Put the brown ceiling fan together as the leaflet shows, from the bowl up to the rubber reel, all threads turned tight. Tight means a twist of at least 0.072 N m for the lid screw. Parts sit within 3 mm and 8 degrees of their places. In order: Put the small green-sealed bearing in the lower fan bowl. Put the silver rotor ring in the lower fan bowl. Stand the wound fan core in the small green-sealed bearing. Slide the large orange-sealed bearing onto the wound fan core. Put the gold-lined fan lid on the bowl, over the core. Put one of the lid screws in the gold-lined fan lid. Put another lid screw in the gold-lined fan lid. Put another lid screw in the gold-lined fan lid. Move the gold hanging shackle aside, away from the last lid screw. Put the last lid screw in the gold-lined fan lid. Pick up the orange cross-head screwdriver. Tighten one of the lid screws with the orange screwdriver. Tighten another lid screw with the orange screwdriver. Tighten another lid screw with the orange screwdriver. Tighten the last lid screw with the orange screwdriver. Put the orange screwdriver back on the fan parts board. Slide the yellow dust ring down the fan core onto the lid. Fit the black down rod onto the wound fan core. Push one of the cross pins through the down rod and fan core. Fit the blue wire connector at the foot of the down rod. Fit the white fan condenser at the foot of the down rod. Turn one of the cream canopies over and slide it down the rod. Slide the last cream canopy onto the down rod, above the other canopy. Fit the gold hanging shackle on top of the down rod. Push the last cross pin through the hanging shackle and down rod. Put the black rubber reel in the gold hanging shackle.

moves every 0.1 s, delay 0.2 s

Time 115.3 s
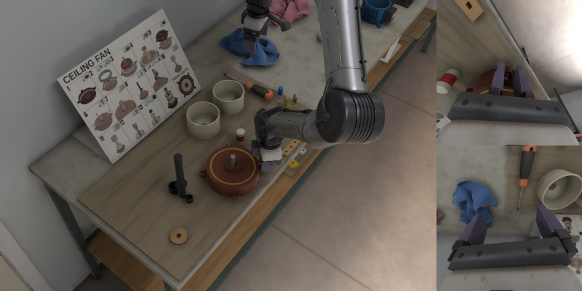C551 R529734547500600500459500409094e572690617 L534766447500600500512500401019e563661397

hold
hold
L500500500500500500497
L500500500500500500496
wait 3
L500500500500500500497
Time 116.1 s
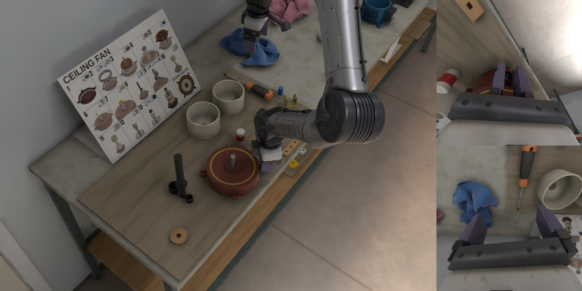C551 R529734547500600500459500409094e572690617 L534766447500600500513500401018e563661397

hold
L500500500500500500497
hold
L500500500500500500497
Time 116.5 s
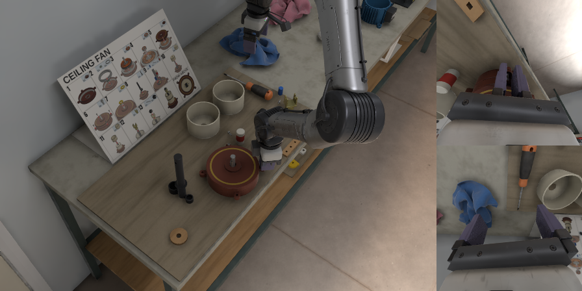C551 R529734547500600500459500409094e572690617 L534766447500600500513500401009e563661397

hold
hold
hold
L502499500
L503499500
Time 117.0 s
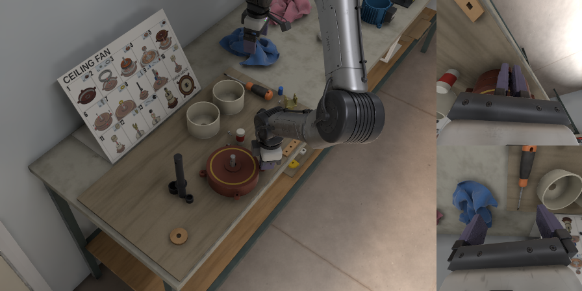C551 R529734547500600500459500409094e572690617 L534766447500600500513500401008e563661397

L504499500
hold
hold
L501501500
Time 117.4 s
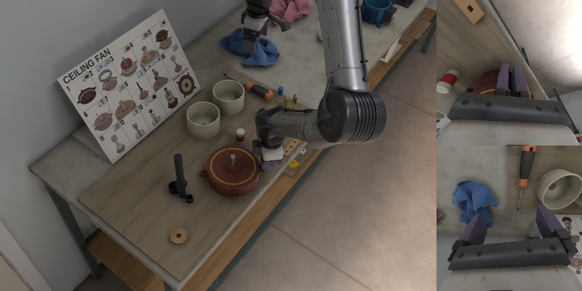C551 R529734547500600500459500409094e572690617 L535765447500600500513500401008e563660397

L501502500
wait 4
L501502500500500500510
hold
hold
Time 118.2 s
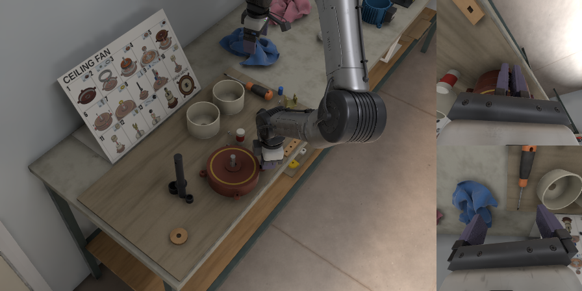C551 R529734547500600500459500409094e572690617 L535766447500600500513500401008e563660397

L501501500500500499500
hold
hold
hold
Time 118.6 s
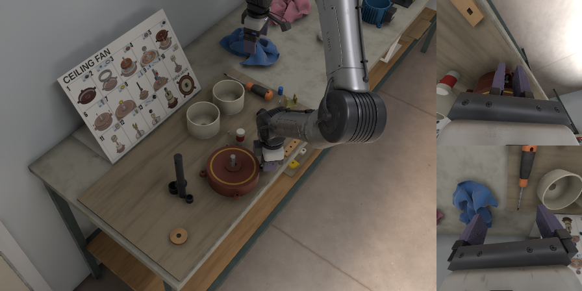C551 R529734547500600500459500409094e572690617 L536766447500600500513500401018e563661397

hold
L498500499
L497500498
L498500497
L500500496
L502500496
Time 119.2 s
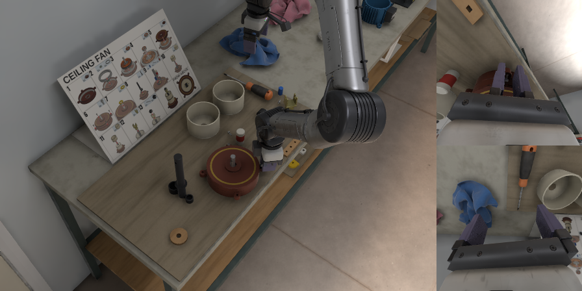C551 R529734547500600500459500409094e572690617 L535766446500600500513500401018e563660397

L503500498
hold
hold
L500500501
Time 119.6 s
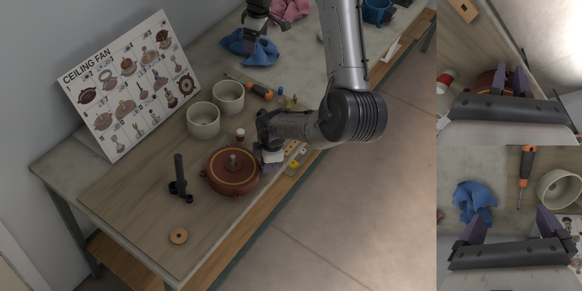C551 R529734547500600500459500409094e572690617 L536766445500600500513500401018e564660397

L500500503
L499500504
L499500503
hold
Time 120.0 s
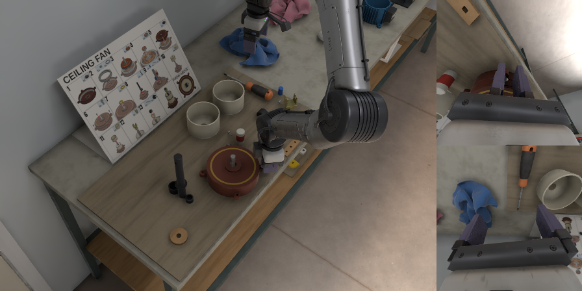C551 R529734547500600500459500409094e572690617 L536766445500600500513500401018e564660397

hold
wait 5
L499500501
L498500502
L498500503
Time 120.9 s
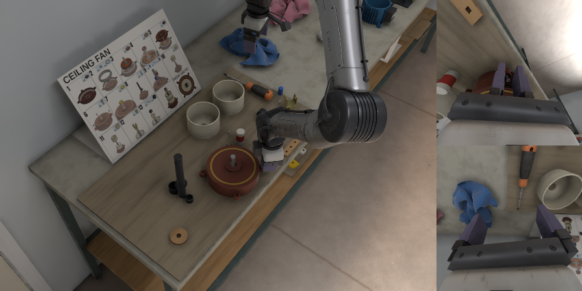C551 R529734547500600500459500409094e572690617 L535766446500600500513500401018e563660397

L500499503
L501499504
L501500503
L501501502
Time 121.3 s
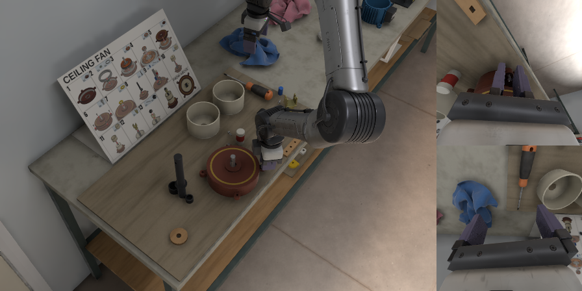C551 R529734547500600500459500409094e572690617 L535766447500600500513500401018e563661398

hold
hold
hold
L500500498
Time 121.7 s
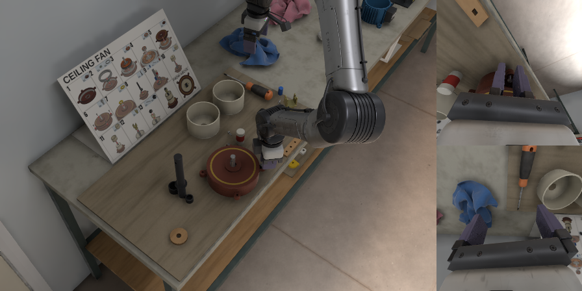C551 R529734547500600500459500409094e572690617 L535766448500600500513500401018e563661398

L500500497
hold
L500500499
hold
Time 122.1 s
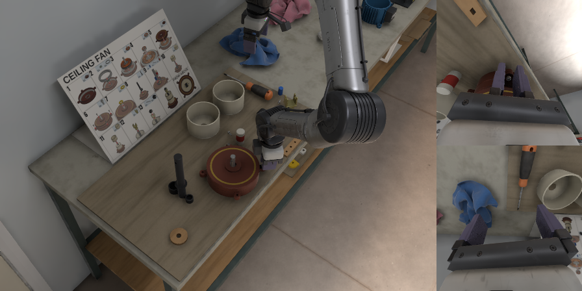C551 R529734547500600500459500409094e572690617 L535766447500600500513500401018e563661398

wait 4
L498491502500502500500
L495482506499505499500
L487478517498514497500
L478480530497524496506
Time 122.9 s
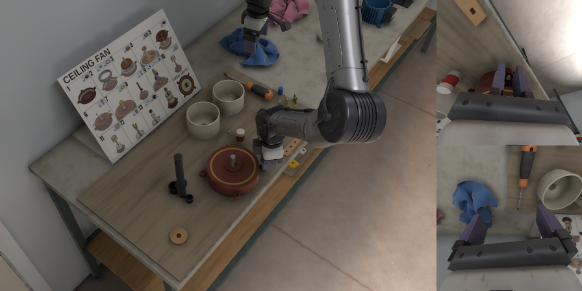C551 R529734547500600500459500409094e572690617 L535764448500600500511500401018e563660397

L471486539496530494500e458522513
L469492542496532493500e448527520
L468499542497532492500e445529527
L470506542497532491500e444528533
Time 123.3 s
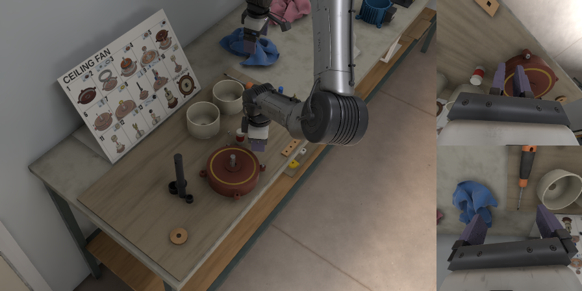C551 R529734547500600500459500409094e572690617 L527756459506600495479496402018e553665400

L473513538498529492500e449524536
L476519532499524493500e458519535
L486521519499515495500
L494519507500506498500
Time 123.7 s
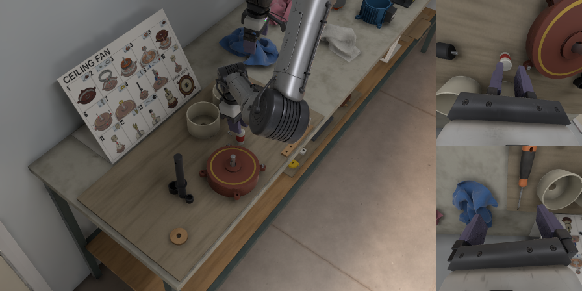C551 R529734547500600500459500409094e572690617 L513758477513598486436497423024e529677413

L500516501
L500512500
L500506500
L500502500
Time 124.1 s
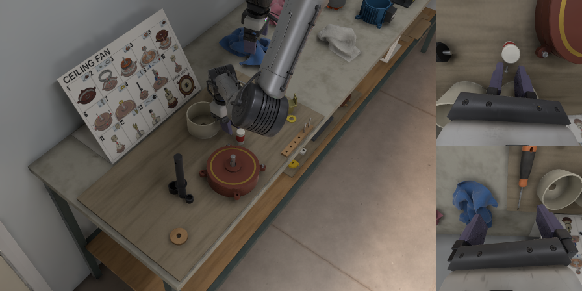C551 R529734547500600500459500409094e572690617 L509767482515597483426500433024e522682422

hold
hold
hold
hold
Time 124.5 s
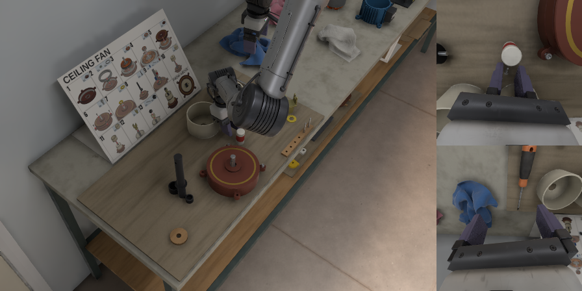C551 R529734547500600500459500409094e572690617 L509768482515597484426500433024e523682422

hold
L501504501505499504492
L502509502509499509500
L503512500510499510500
L501513501510499509500
L499510500506500506500
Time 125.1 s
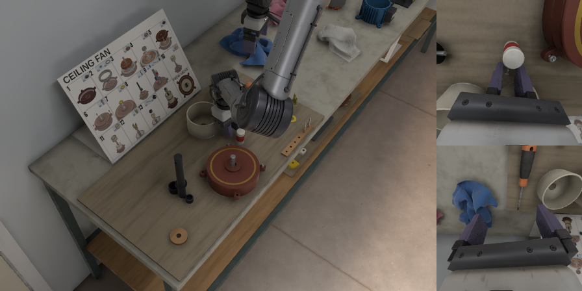C551 R529734547500600500459500409094e572690617 L510770483509599490427500432022e526682420

L500505500
L500502500
hold
hold
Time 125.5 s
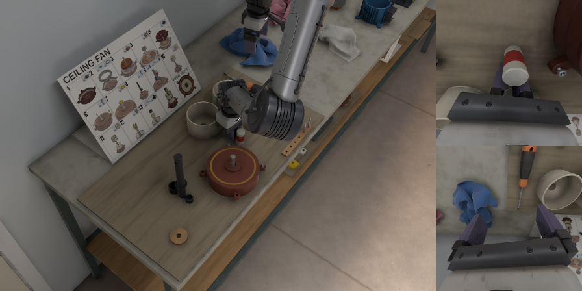C551 R529734547500600500459500409094e572690617 L510775483500600499427500432016e531683419

L500500500501500500484
hold
hold
hold
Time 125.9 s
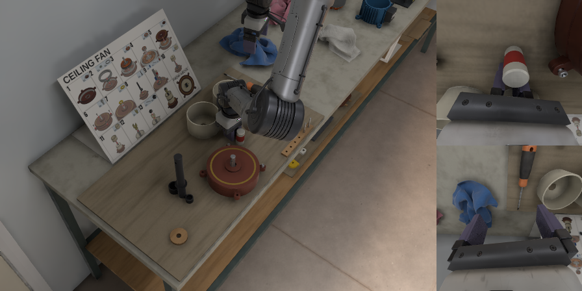C551 R529734547500600500459500409094e572690617 L510775483500600500427500432014e531683419

hold
hold
L500489500
L500478500
L501469500500498500500e499488488
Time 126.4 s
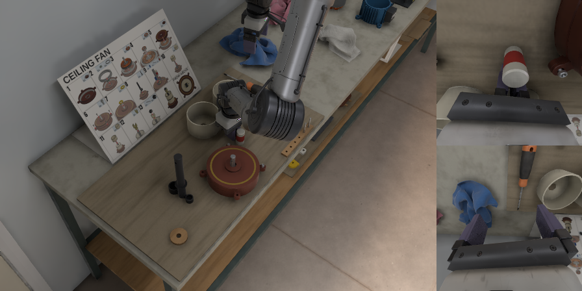C551 R529734547500600500459500409094e572690617 L510775483500600500427500432007e531682418

L504466500500495500500e501487487
L514470500500487500500
L526479501500477500500
L535495502500470500500
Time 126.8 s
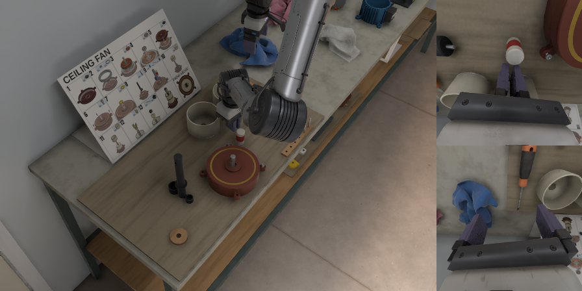C551 R529734547500600500459500409094e572690617 L511762483500600500429500429007e531678413

L539510502500467500500
L540518501499466500500
L541520501499466500500e537509506
L541520501500466500500
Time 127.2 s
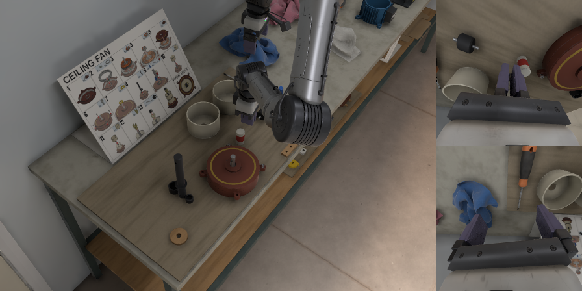C551 R529734547500600500459500409094e572690617 L524759483500600500465500406007e546680412

L539519501500467500500
L535518501500471500500
L528516501500477501500
L515512500500487500500
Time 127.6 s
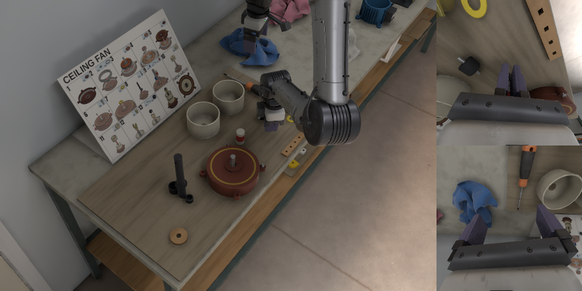C551 R529734547500600500459500409094e572690617 L542768484501600499516499401007e563683415

L505508500
L500506500500499500500
L500504500
hold
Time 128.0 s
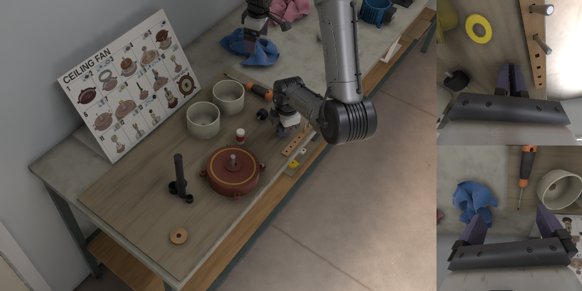C551 R529734547500600500459500409094e572690617 L550773484501600500537499407007e570684417

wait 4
L500500500500500500510
L500500500500500500508
hold
hold
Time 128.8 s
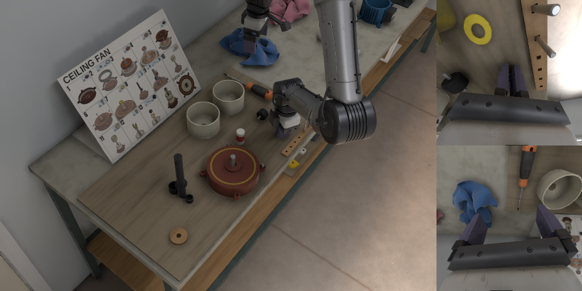C551 R529734547500600500459500409094e572690617 L550774484500600500537499407007e570685418

hold
hold
hold
hold
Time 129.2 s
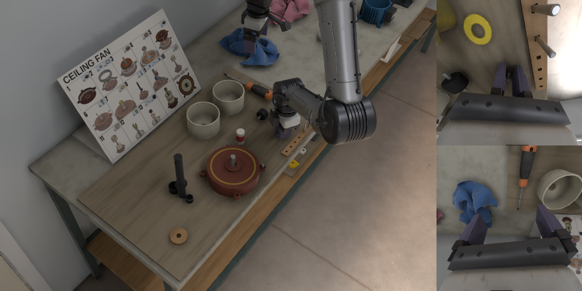C551 R529734547500600500459500409094e572690617 L550774484500600500537499407016e570685418

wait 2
L500493500502500496500
L499485500504500491500e488493490
L498482498507500482500
L498482499510500474510
L497483500511500473500
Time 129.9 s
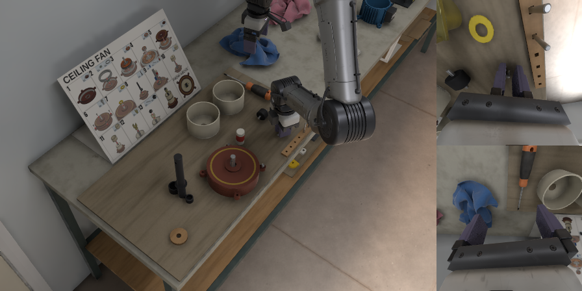C551 R529734547500600500459500409094e572690617 L550771484507600503537500407015e568683416

L498488500509500477500
L499498500506500486500
L500507500503500494500
L500508501
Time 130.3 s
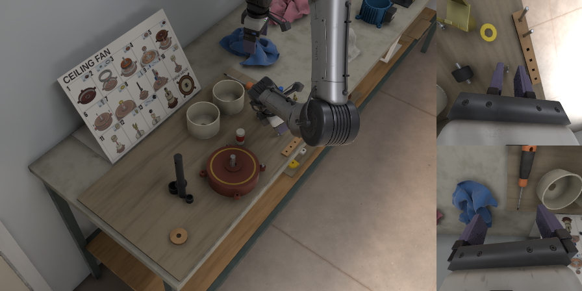C551 R529734547500600500459500409094e572690617 L549765484539591515537500407022e558681412

L500505500
hold
L500501500
hold
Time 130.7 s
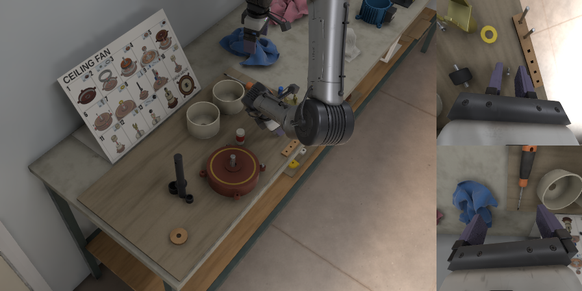C551 R529734547500600500459500409094e572690617 L549767484547586519537500407025e556682413

hold
hold
L501501500503499493489
L501503500506499485500
L500506500507499483500
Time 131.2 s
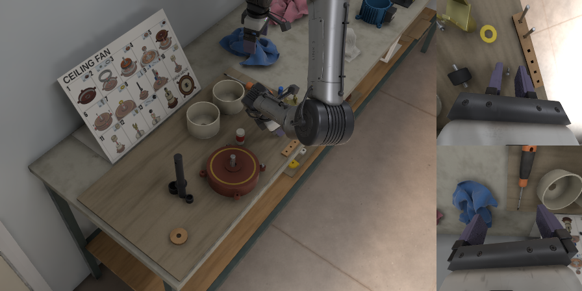C551 R529734547500600500459500409094e572690617 L549767484548586519537500407025e556682413

L500507501506499485500
L501507501504499491500
L501506500
L501504500
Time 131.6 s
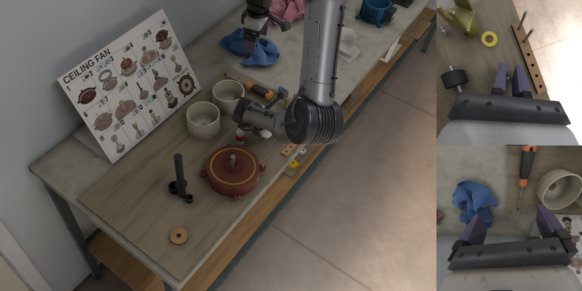C551 R529734547500600500459500409094e572690617 L549770484565570528539500408014e552685417

hold
hold
L500500499500500500485
hold
hold
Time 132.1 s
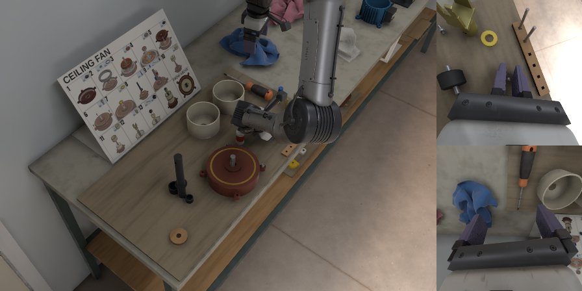C551 R529734547500600500459500409094e572690617 L549771484566570528539500408014e551686418

hold
hold
hold
hold
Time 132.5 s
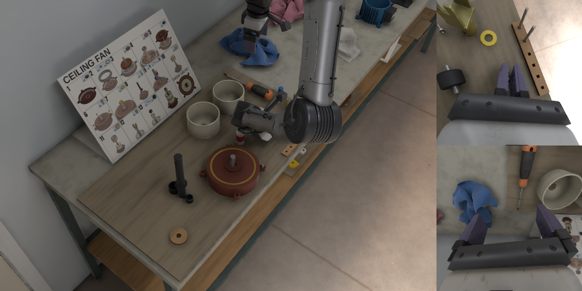C551 R529734547500600500459500409094e572690617 L549771484566570528539500408007e551686418

hold
L499491499501501501500e497495494
L497482495503503503500
L491479484508508509500
L486479475515513514500
L483479469518516518500
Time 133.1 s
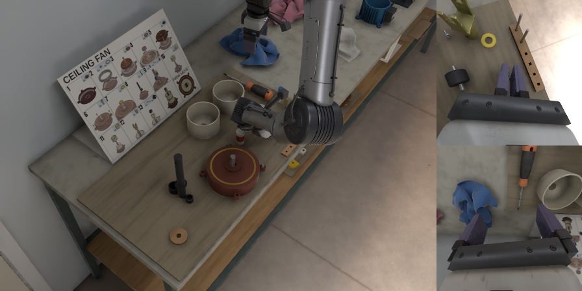C551 R529734547500600500459500409094e572690617 L548766482564571528536505407007e551684415

L481480467518518520500
L482484466518519521500
L481488465517519521500
L480493463515520522500
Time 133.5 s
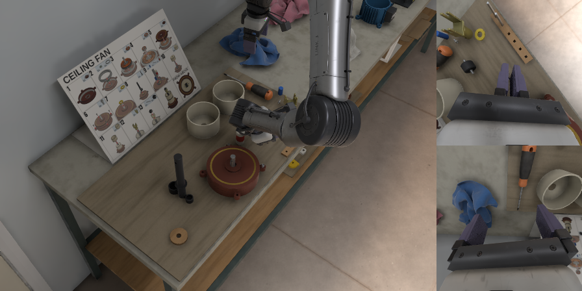C551 R529734547500600500459500409094e572690617 L540757468550580534505536407007e555671403

L479498463514521523500
L479501462514521523500
L479501462512521523500
L478500461510522524500
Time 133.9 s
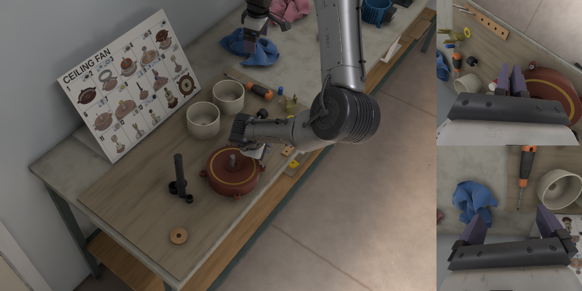C551 R529734547500600500459500409094e572690617 L532755452533585540463551422007e560659396

L478500462510522524500
L479500462509522525500
L480501463507522525500
L480503464506522525500
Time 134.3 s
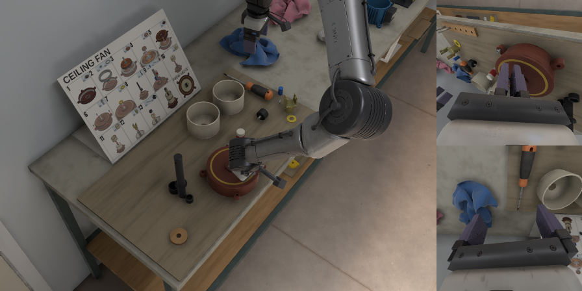C551 R529734547500600500459500409094e572690617 L522755435516587546424541449007e563652393

L482505468505521525500
L488512479503517521500
L494519490501512516500
L498519498501507509500
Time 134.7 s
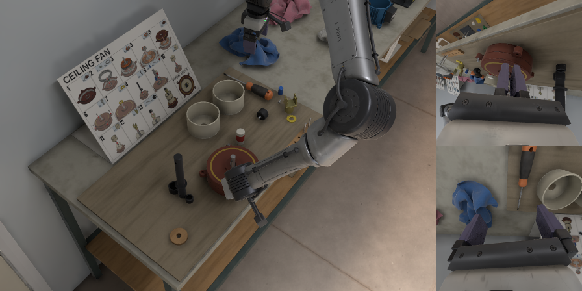C551 R529734547500600500459500409094e572690617 L514757420498586551403511479007e565652393

L500514500500503503500
L500508500
L500504500
hold
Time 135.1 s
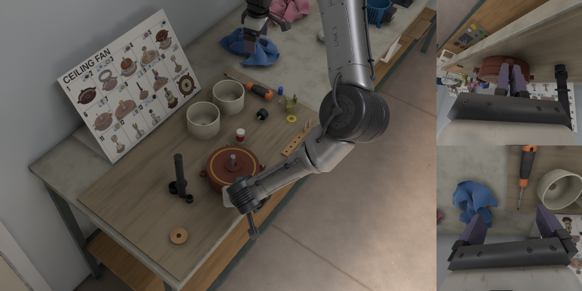C551 R529734547500600500459500409094e572690617 L513764419493585552401500488007e564658396

hold
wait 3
L499502500
L499505500
L499506500501500500500
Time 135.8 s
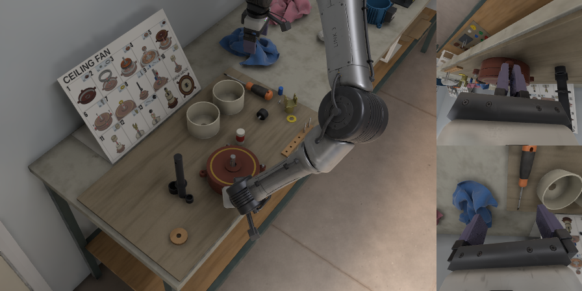C551 R529734547500600500459500409094e572690617 L513764419494585552401500488007e564658396

L500505500e495502501
L501503500e496500500
L500501500
L500501500
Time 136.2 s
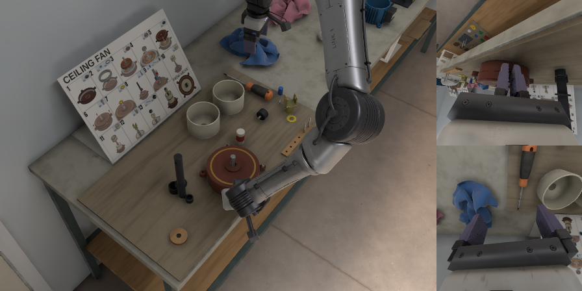C551 R529734547500600500459500409094e572690617 L513767419494585553401500488007e562660397

hold
hold
hold
hold
L501500500500500500510
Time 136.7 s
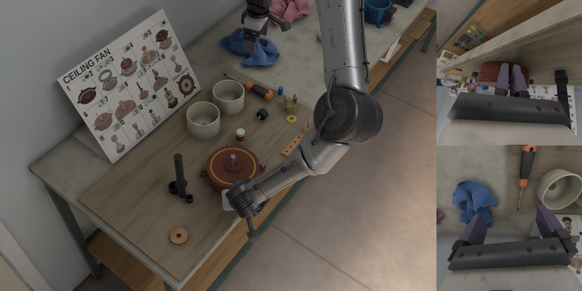C551 R529734547500600500459500409094e572690617 L513767419494585553401500488007e562660397

L501500500500500500508
hold
hold
hold
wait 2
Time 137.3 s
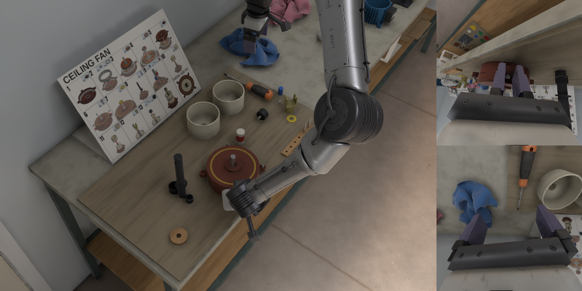C551 R529734547500600500459500409094e572690617 L513767419494585553401500488017e562660397

hold
L500488500
L500477500
L500474499
L499476500
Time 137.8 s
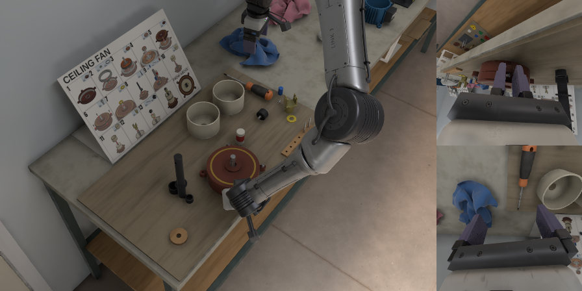C551 R529734547500600500459500409094e572690617 L513765419494585553401500488015e563659397

L499486501
L500496500
L501500501
hold
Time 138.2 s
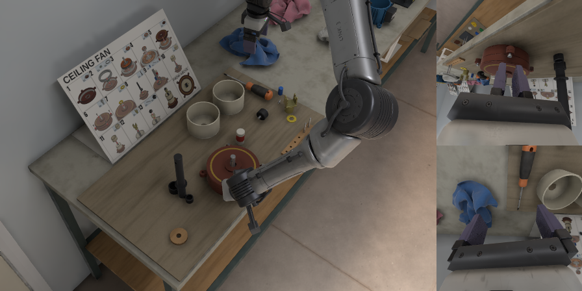C551 R529734547500600500459500409094e572690617 L513755419493585552401500488015e566651393

L500500500 B499500500
B492495500
B480486500
B467477501
